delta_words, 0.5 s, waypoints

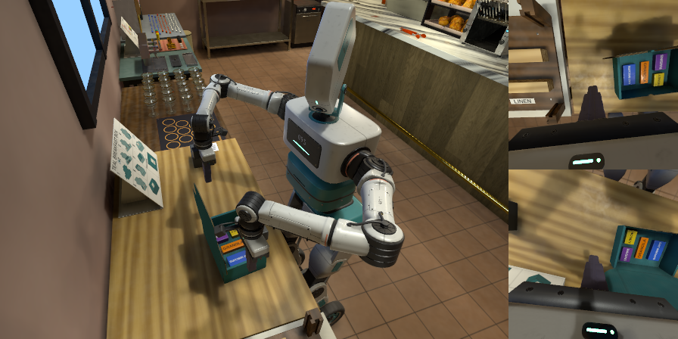R -184 804 915, 0 100 0, 42 0 -91, 0. L -5 804 516, 0 100 0, -41 0 91, 0. Base. Camera 1008, 0 64 77, 100 0 0

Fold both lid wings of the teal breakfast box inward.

R left 29 down 1 near 14 tipnear 1 ccw 10 tipright 1 L left 30 down 1 near 12 tipaway 2 cw 10 open 1 B500500500
